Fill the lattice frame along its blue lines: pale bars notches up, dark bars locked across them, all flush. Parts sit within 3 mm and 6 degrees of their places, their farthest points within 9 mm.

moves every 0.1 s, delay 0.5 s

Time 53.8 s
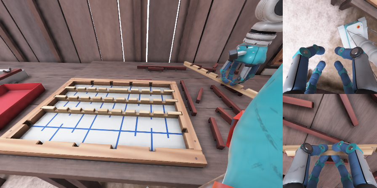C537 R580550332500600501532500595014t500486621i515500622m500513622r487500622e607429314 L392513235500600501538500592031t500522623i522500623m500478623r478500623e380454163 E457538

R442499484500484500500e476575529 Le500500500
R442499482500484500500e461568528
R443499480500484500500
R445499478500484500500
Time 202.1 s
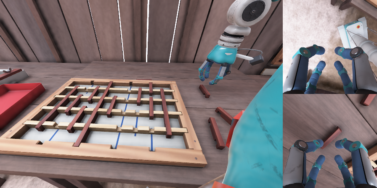C537 R569552341497600504402497517036t500473623i522500623m500522623r478500623e611441319 L392513235500600501538500592031t500522623i522500623m500478623r478500623e380454163 E457538

R500503500498516500500m500502501r497500501
R500502500499509500500m500502501
R501501500500504500500t500501500
hold
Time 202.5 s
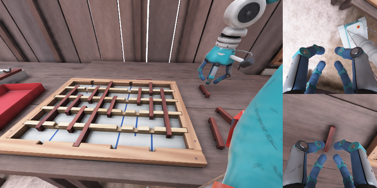C537 R569554341499600502422498563031t500476623i520500623m500520622r480500622e612445320 L392513235500600501538500592031t500522623i522500623m500478623r478500623e380454163 E457538

hold
hold
R501502500
R502505501500501500500
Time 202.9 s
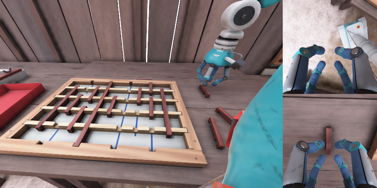C537 R569555342499600500433500574032t500477623i522500623m500522623r478500623e612446321 L392513235500600501538500592031t500522623i522500623m500478623r478500623e380454163 E457538

R502510502
R501512501
R501513500
R501511500t500504500i497500500m500496500r504500500
R500507499t500505500i496500500r505500500
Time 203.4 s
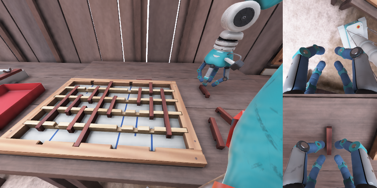C537 R569556342500600500434500575032t500477623i522500623m500522623r478500623e612447321 L392513235500600501538500592031t500522623i522500623m500478623r478500623e380454163 E457538

R500503500t500505500i496500500m500495500
Rt500505500i496500500m500495500r505500500
Rt500505500i496500500m500495500r505500500
R500499499t500505500i495500500m500495500r505500500
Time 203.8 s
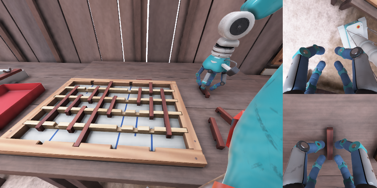C537 R570562342500600500434500575031t500477623i522500623m500522623r478500623e613452323 L392513235500600501538500592031t500522623i522500623m500478623r478500623e380454163 E457538

Rt500500499i495500500m500499500r503500500
Rt500509495i487500494m500486493r514500493
R500495500t500519488i475500483m500473482r527500482
R501489500t500525483i467500473m500466473r534500472
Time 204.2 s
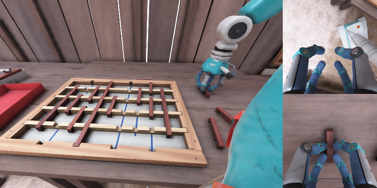C537 R570563342500600500434500575020t500484623i518500623m500517623r483500623e613454323 L392513235500600501538500592031t500522623i522500623m500478623r478500623e380454163 E457538

R500481500t500521486i470500477m500469476r532500475
R499476499t500522485i470500475m500468474r532500473
R493476499t500522484i469500474m500467473r533500472
R484479500
